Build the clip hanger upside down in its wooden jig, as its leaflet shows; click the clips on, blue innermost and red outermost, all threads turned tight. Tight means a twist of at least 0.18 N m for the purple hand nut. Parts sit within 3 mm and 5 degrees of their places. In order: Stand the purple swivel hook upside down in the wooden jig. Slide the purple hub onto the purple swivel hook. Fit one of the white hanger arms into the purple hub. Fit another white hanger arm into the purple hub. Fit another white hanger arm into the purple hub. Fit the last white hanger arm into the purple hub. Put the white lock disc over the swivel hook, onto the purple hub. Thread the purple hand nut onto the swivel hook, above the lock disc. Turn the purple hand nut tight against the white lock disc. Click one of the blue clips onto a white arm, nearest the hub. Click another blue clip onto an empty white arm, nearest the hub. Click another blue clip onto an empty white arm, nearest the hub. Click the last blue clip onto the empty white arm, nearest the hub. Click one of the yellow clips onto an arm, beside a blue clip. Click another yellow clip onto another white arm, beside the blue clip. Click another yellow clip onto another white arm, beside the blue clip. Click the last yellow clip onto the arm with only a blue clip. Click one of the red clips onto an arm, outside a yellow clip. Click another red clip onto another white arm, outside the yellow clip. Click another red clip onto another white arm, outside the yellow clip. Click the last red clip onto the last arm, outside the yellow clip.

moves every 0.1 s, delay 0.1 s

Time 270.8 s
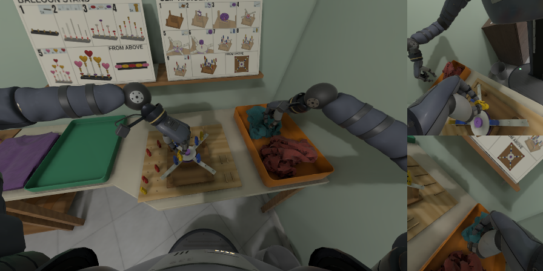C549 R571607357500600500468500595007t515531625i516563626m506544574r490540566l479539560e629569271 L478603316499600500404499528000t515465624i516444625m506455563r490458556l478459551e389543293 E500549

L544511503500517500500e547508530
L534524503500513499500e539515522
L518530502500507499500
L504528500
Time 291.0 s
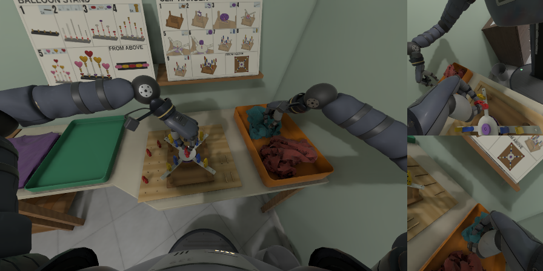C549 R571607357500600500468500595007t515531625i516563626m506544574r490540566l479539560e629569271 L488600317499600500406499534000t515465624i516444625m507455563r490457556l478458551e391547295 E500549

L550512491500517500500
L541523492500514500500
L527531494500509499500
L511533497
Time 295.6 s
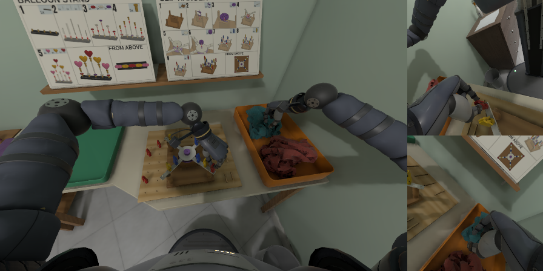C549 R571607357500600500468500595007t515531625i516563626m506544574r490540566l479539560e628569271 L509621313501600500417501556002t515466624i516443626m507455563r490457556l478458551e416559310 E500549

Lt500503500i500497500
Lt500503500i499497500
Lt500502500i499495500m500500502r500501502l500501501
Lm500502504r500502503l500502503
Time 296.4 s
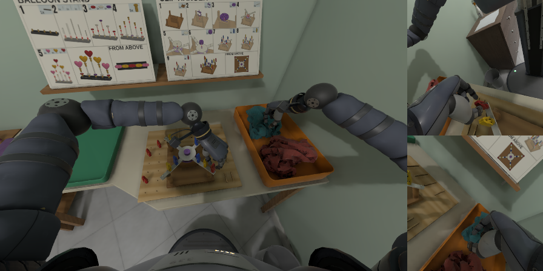C549 R571607357500600500468500595007t515531625i516563626m506544574r490540566l479539560e628569271 L509621313501600500417501556008t515469624i515437626m507456569r490459563l478460556e416559310 E500549

L500498500r500500502
L500491500m500500502r500500502e499493500
L500483500m499500502r500500502l500500501e499489500
L499475500m499500502e497486500
Re500498501 L495472502500499500500m500500502r500501501l501500501e494485498
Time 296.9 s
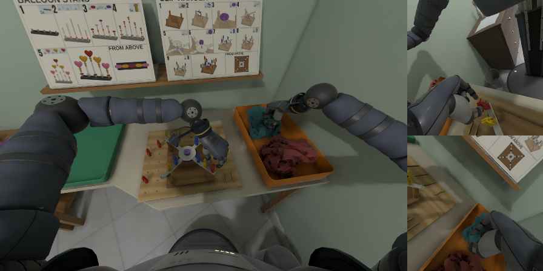C549 R571607357500600500468500595007t515531625i516563626m506544574r490540566l479539560e628569271 L509617313501600500417501556008t515469624i515437626m507457572r490459565l478460558e415557310 E500549

L480482510500494500500m500500502e481489492
L463496519499488500500l501501501e467496485
L454504524499485500500
L452508525500485500500
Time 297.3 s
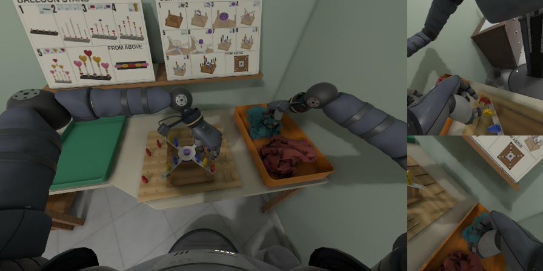C549 R571606357500600500468500595007t515531625i516563626m506544574r490540566l479539560e628568271 L503609316501600501414500551008t515469624i515437626m506457574r490460566l479460559e406551306 E500549

L453510525500486500500
L455510525500486500500e470503478
L455510525500485501500
L454510525500485501500
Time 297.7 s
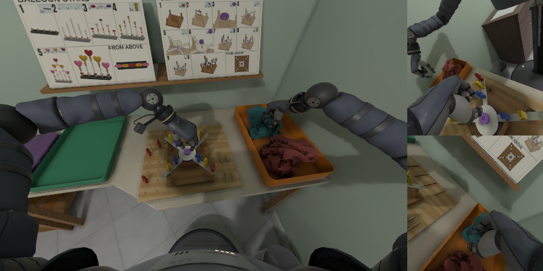C549 R571606357500600500468500595007t515531625i516563626m506544574r490540566l479539560e629568271 L480613328501600500404501528008t515469624i515437626m506457574r490460566l479461560e392554296 E500549

L453510525500485500500
L453510525500485500500e482502482
L454510525500486501500
L455509525500486501500
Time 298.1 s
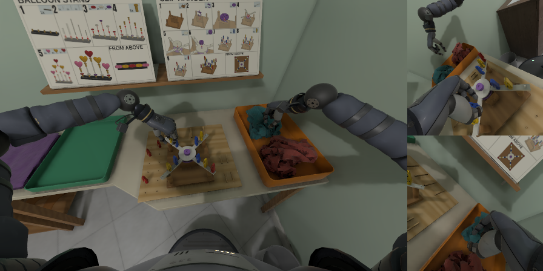C549 R571606357500600500468500595007t515531625i516563626m506544574r490540566l479539560e629568271 L460618338501600500400501505008t515469624i515437626m506457574r490460566l479461560e382556287 E500549

L457512527500487500500
L461516531500488500500
L473523536500492501500
L486528537e520512521
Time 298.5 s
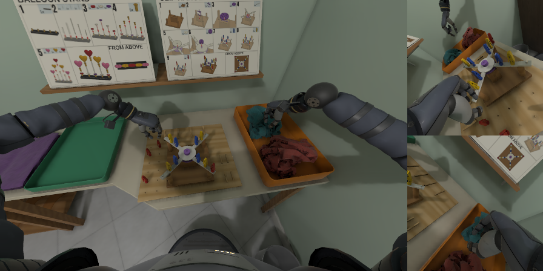C549 R571606357500600500468500595007t515531625i516563626m506544574r490540566l479539560e629568272 L441623351501600500401501485008t515469624i515437626m506457574r490460566l479461560e379559283 E500549

L496530526
L500528512
L500517503501500500500
hold
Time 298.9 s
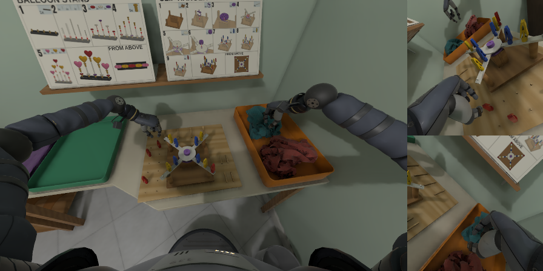C549 R571607357500600500468500595007t515531625i516563626m506544574r490540566l479539560e628568271 L437636361500600499401500483008t515469624i515437626m506457574r490460566l479461560e386566290 E500549

hold
hold
hold
hold
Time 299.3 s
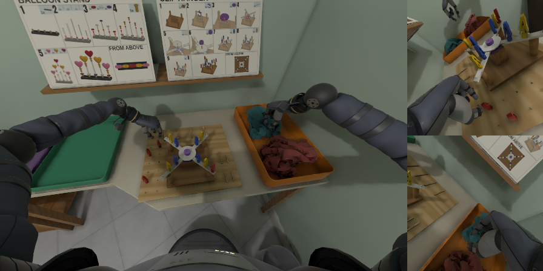C549 R571607357500600500468500595007t515531625i516563626m506544574r490540566l479539560e629568271 L437637362501600500402501483008t515469624i515437626m506457574r490460566l479461560e386566290 E500549

L501509500
L502518500
L502522500
L500519500
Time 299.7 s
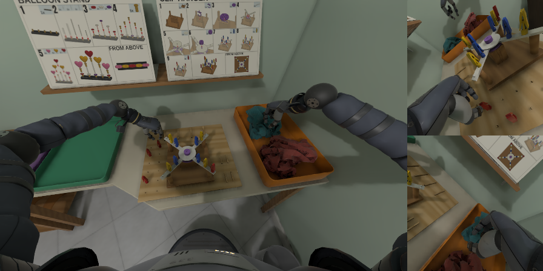C549 R571607357500600500468500595007t515531625i516563626m506544574r490540566l479539560e629568271 L437641362501600500402501483008t515469624i515437626m506457574r490460566l479461560e387568291 E500549

L500512500
hold
hold
hold
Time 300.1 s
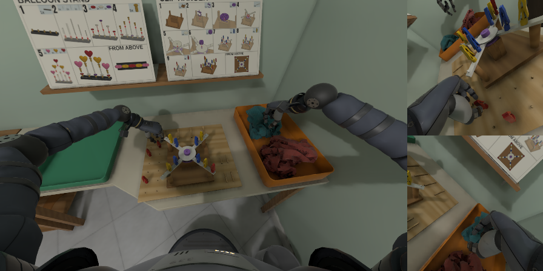C549 R571607357500600500468500595007t515531625i516563626m506544574r490540566l479539560e629568271 L437646362501600500402501483008t515469624i515437626m506457574r490460566l479461560e389572291 E500549

Lt500497501i501506500
hold
Lt500496500i501506500
Lt500494500i501506500
Lt500498499i500502499
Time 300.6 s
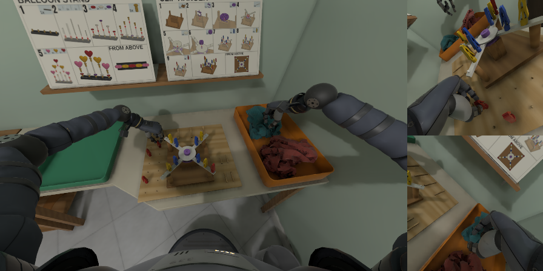C549 R571607357500600500468500595007t515531625i516563626m506544574r490540566l479539560e629568271 L437646362501600500402501483003t515467625i516441626m506457574r490460566l479461560e389571291 E500549

Lt501494498i501507497m500500499r500500499l500500499
Lt501489496i502511495m500500497r500500497l500500498
Lt501485495i502514495l501500497
L500495499m500500497r500500497
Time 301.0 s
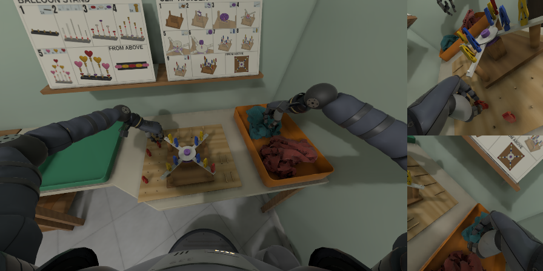C549 R571607357500600500468500595007t515531625i516563626m506544574r490540566l479539560e629568271 L437646362501600500402501483001t515466624i516444625m506457573r490460565l479461559e389571291 E500549

L500486499m500500497r500500497l501499497e497489501
L500473500t502487496m500500497r500500497
L500461500m500500497r500500497l500500498
L502452500500499501500m500500497r500500497l500500498
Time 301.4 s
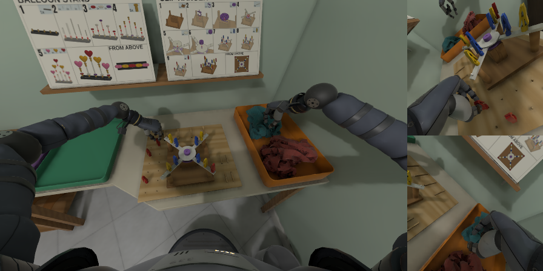C549 R571607357500600500468500595007t515531625i516563626m506544574r490540566l479539560e629568271 L437640362501600500402501483000t515465624i516444625m506456569r490460561l479460555e387567291 E500549

L506447500500497500500e493474496
Re500503499 L517451500499494500500m500500497r500499498l500499498
L534462500499489500500
L547476500500484500500
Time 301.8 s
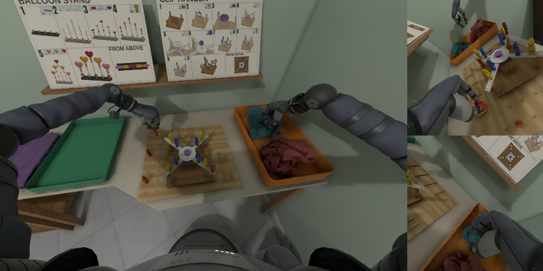C549 R571607357500600500468500595007t515531625i516563626m506544574r490540566l479539560e629569271 L441619362500600500403500478000t515465624i516444625m506456566r490460558l479460553e385558289 E500549

L554488501500481500500i502512495m500499498r500499499l500499499e514480513
L556496500500480500500e520479517
L557497500500480500500e526477519
L557498500500480500500r499499499e533475521
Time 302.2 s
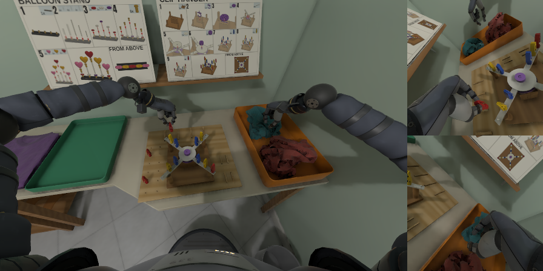C549 R571607357500600500468500595007t515531625i516563626m506544574r490540566l479539560e629569271 L460613362500600500410499456000t515465624i516444625m506456564r490459557l479459552e390549294 E500549

L557498501500480500500e540473522
L557498500500479500500
L557498500500479500500r500498499
L547503500501483499500
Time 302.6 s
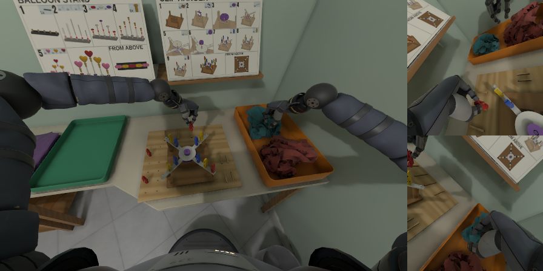C549 R571607357500600500468500595007t515531625i516563626m506544574r490540566l479539560e628569271 L488611363499600499430499429001t515465624i516444625m506455563r490458556l478459551e407538304 E500549

L529513500501489499500
L514515500500494500500
L504508500
hold
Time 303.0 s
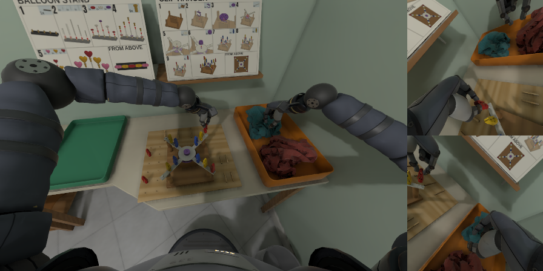C549 R571607357500600500468500595007t515531625i516563626m506544574r490540566l479539560e628569271 L502615363499600500443499418001t515465624i516444625m506455563r490457556l478459551e421538310 E500549

hold
hold
L500501500501500499500
L499504501
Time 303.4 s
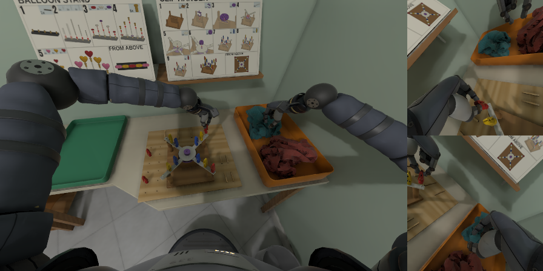C549 R571607357500600500468500595007t515531625i516563626m506544574r490540566l479539560e628569271 L502616363499600500444499417001t515465624i516444625m506455563r490457556l478459551e421538310 E500549

L499506500e500501500
L500505500500500499500e500501500
L500505500e499502500
L499506500
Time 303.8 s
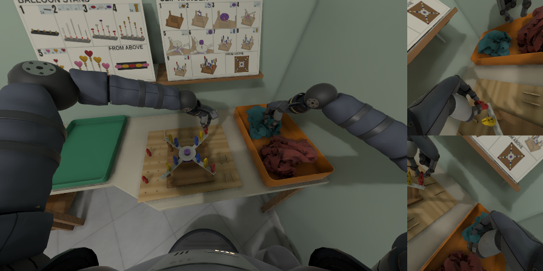C549 R571607357500600500468500595007t515531625i516563626m506544574r490540566l479539560e629569271 L503618363501600500444501417001t515465624i516444625m506455563r490457556l478459551e421539310 E500549

L499506500t503486496
L500505500
L500504500
hold
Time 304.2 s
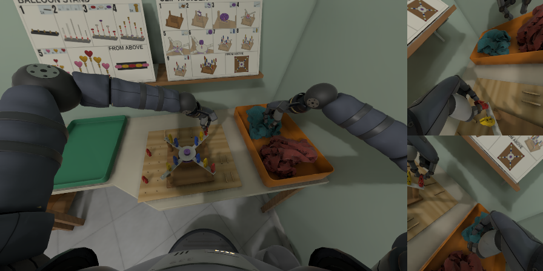C549 R571607357500600500468500595007t515531625i516563626m506544574r490540566l479539560e628569271 L502620363501600501444501417000t515465624i516444625m506455563r490457556l478459551e421540310 E500549

hold
hold
L500502499
L500504500
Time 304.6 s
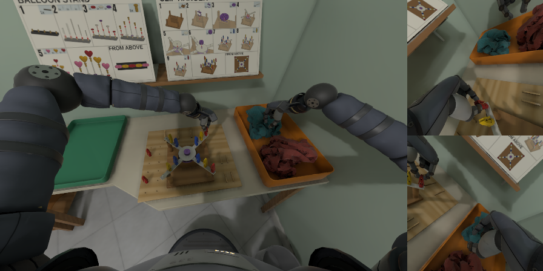C549 R571607357500600500468500595007t515531625i516563626m506544574r490540566l479539560e628569271 L502621363501600501444501417000t516465624i516444625m506455563r490457556l478459551e421540310 E500549

L500506500
L500508499
L500509499
L500509500
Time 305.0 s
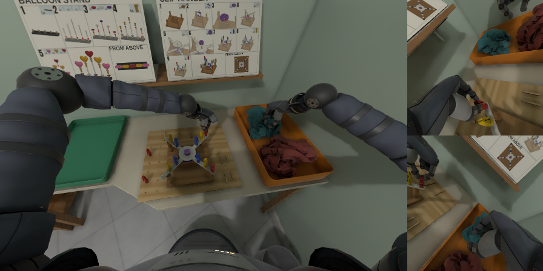C549 R571607357500600500468500595007t515531625i516563626m506544574r490540566l479539560e629569272 L503622364501600501444502417001t515465624i516444625m506455563r490457556l478459551e421541311 E500549

L499509500
hold
L499506499
L499503499
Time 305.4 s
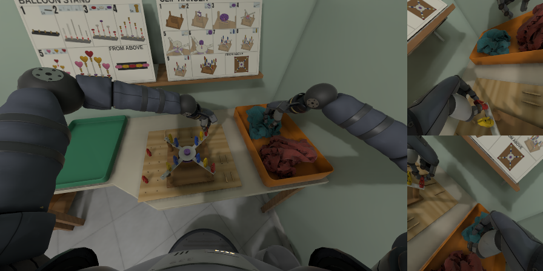C549 R571607357500600500468500595007t515531625i516563626m506544574r490540566l479539560e628569272 L503622364501600501444502417000t516465624i516443625m506455563r490457556l478459551e422542311 E500549

L499501500
L499499500
L500499500
hold
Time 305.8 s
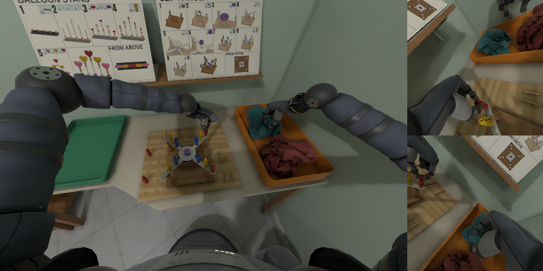C549 R571607357500600500468500595007t515531625i516563626m506544574r490540566l479539560e628569271 L502621363501600500444501417000t516465624i516444625m506455563r490457556l478459551e421541310 E500549

hold
Lt501487495
hold
L500503500
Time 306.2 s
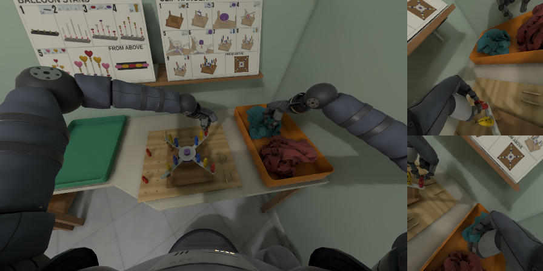C549 R571607357500600500468500595007t515531625i516563626m506544574r490540566l479539560e628569271 L502621363501600500444501417000t515465624i516444625m506455563r490457556l478459551e421541310 E500549

L500506500
L499508499
L499510499
L499511500
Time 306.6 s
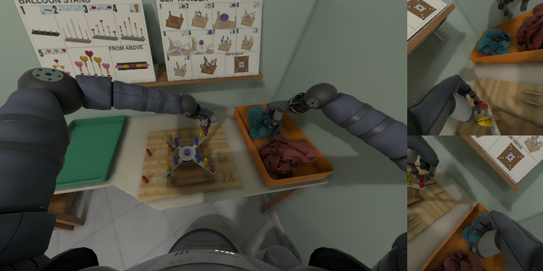C549 R571607357500600500468500595007t515531625i516563626m506544574r490540566l479539560e628569272 L503622364501600501444502417000t515465624i516444625m506455563r490457556l478459551e421542311 E500549

L499512500e502503501
Le502503501
L499510499
L499507499
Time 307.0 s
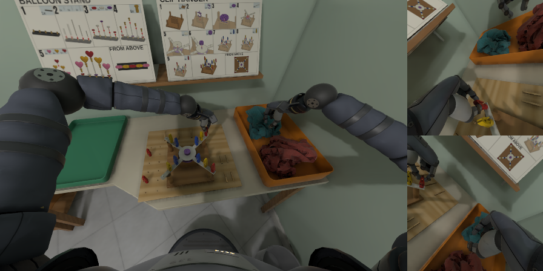C549 R571607357500600500468500595007t515531625i516563626m506544574r490540566l479539560e629569272 L503622364501600501444502417000t515465624i516444625m506455563r490457556l478459551e422542311 E500549

L499503499
L499500499
L499497499
hold
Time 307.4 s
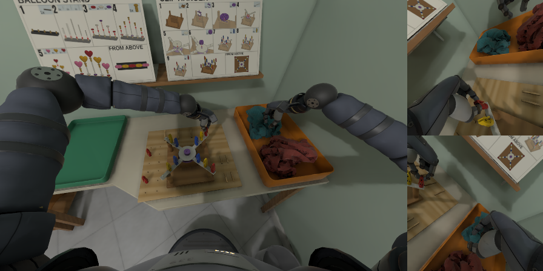C549 R571607357500600500468500595007t515531625i516563626m506544574r490540566l479539560e628569271 L502621363501600501444501417000t515465624i516444625m506455563r490457556l478459551e421541310 E500549

L500498500
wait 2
Lt501490497i501510497
Lt500497499i500503499
Lt500501500i500499500
Lt500502500i500498500
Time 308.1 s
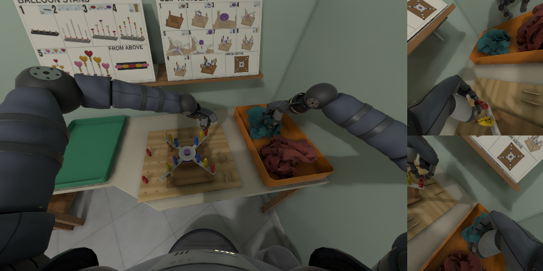C549 R571607357500600500468500595007t515531625i516563626m506544574r490540566l479539560e628569271 L502621363501600500444501417002t515466624i516443625m506455563r490457556l478459551e421541310 E500549

Lt500503500i499497500
hold
Lt500501500i499496500m500500502r500501502l500501502
Lm500502504r500502503l500501503
Lt501501500m500501507r500502506
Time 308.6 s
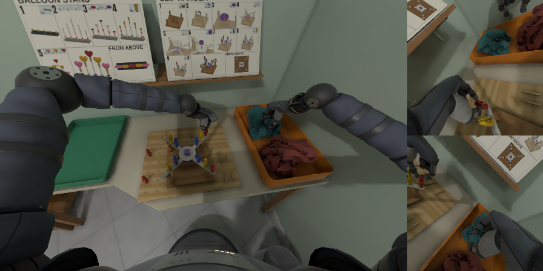C549 R571607357500600500468500595007t515531625i516563626m506544574r490540566l479539560e628569271 L502621363501600501444501417007t515469624i515439625m506455564r490457557l478459552e421541310 E500549

Lt500501500i500498500m500500504r500501504l501501505
L500498500i500499500m500500502
L500491500m500500502r500500502l500500503
L500481499r500500502l500500502e498488497
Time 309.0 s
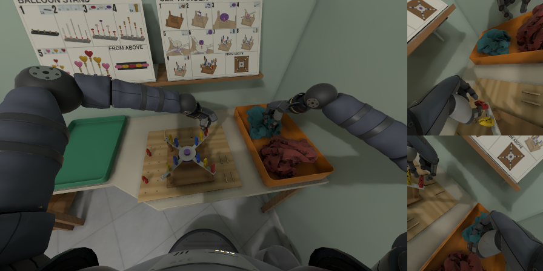C549 R571607357500600500468500595007t515531625i516563626m506544574r490540566l479539560e628569271 L502620363501600500444501417008t515469624i515437625m506457569r490459562l479460557e421541310 E500549

L500471499m500500502r500500502e497481495
L497467499500501500500m500500502r500500502e493481493
L481473496500506500500m500500502l500500501e478487489
L463485493500512500500m500500502e462495484
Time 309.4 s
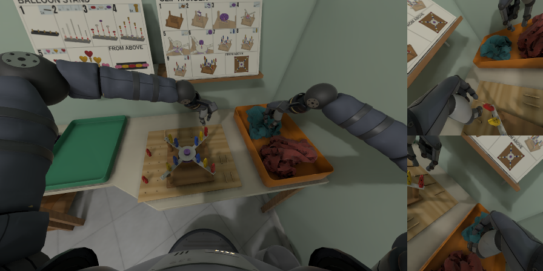C549 R571607357500600500468500595007t515531625i516563626m506544574r490540566l479539560e628569271 L501608363501600501442501418008t515470624i515437625m507457572r490459565l478461559e419534308 E500549

L450498491500515500500m500500502r500501501
L445509489500516500500
L445514489499516500500
L446515490499517500500
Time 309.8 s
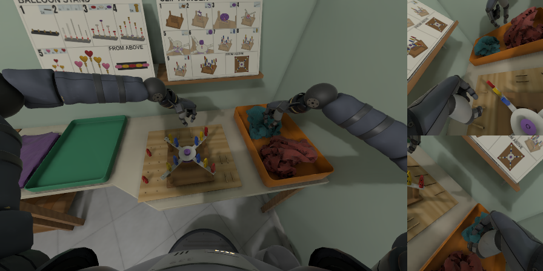C549 R571607357500600500468500595007t515531625i516563626m506544574r490540566l479539560e629569271 L480608358501600501426501433008t515470624i515437625m507457574r490460566l478460559e401536300 E500549

L446515490500517500500e462525473
L445514489500517500500e467522472
L445513489500517500500e472521473
L445514489500517501500
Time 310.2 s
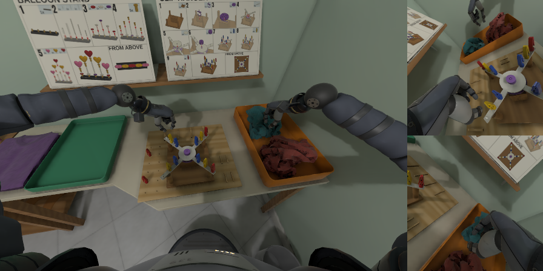C549 R571607357500600500468500595007t515531625i516563626m506544574r490540566l479539560e629569271 L456614353501600500411501453008t515470624i515437625m507457574r490460566l478460559e384547288 E500549

L445515490500517501500
L447517490500517500500
L456526491500514500500
L468535494500510501500e498514496
